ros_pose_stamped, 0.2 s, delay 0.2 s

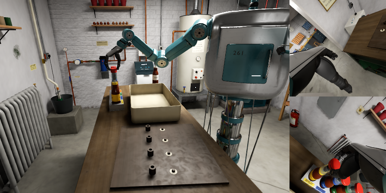R 187 -733 278, 0 1 -100, 52 -86 -1, 35, tips 15 21 124, 23 72 125, 6 70 125. L 436 129 260, 0 0 -100, -100 0 0, 96, tips 15 12 123, 21 -106 124, 4 -106 125. Base. Camera 1066 -166 453, -87 -35 -34, -37 93 -1
right_pose: {position: {x: 0.1867, y: -0.7331, z: 0.2776}, orientation: {x: -0.964, y: -0.267, z: 0.000, w: 0.003}}
right_gripper: {position: 0.0348}
right_thumb: {thumb_x: 0.0146, thumb_y: 0.0213, thumb_z: 0.1242}
right_index: {index_x: 0.0233, index_y: 0.0720, index_z: 0.1248}
right_middle: {middle_x: 0.0061, middle_y: 0.0703, middle_z: 0.1254}
left_pose: {position: {x: 0.4362, y: 0.1294, z: 0.2598}, orientation: {x: -0.707, y: 0.707, z: 0.000, w: 0.000}}
left_gripper: {position: 0.0960}
left_thumb: {thumb_x: 0.0152, thumb_y: 0.0120, thumb_z: 0.1231}
left_index: {index_x: 0.0212, index_y: -0.1057, index_z: 0.1242}
left_middle: {middle_x: 0.0041, middle_y: -0.1062, middle_z: 0.1253}
base: {forward: 0.0000, left: 0.0000, turn_left: 0.000}

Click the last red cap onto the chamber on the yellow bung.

right_pose: {position: {x: 0.1874, y: -0.7324, z: 0.2756}, orientation: {x: -0.964, y: -0.267, z: 0.001, w: 0.002}}
right_gripper: {position: 0.0202}
right_thumb: {thumb_x: 0.0155, thumb_y: 0.0424, thumb_z: 0.1191}
right_index: {index_x: 0.0224, index_y: 0.0632, index_z: 0.1230}
right_middle: {middle_x: 0.0055, middle_y: 0.0574, middle_z: 0.1213}
left_pose: {position: {x: 0.4364, y: 0.1293, z: 0.2600}, orientation: {x: -0.707, y: 0.707, z: 0.000, w: 0.000}}
